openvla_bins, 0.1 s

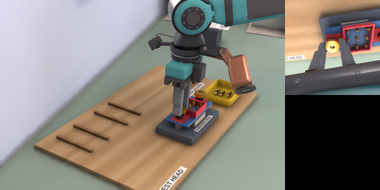R 88 26 1009, -5 89 46, 45 -39 80, 28. Camera 575, 5 -89 -46

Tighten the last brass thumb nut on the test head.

127 128 128 128 128 127 0
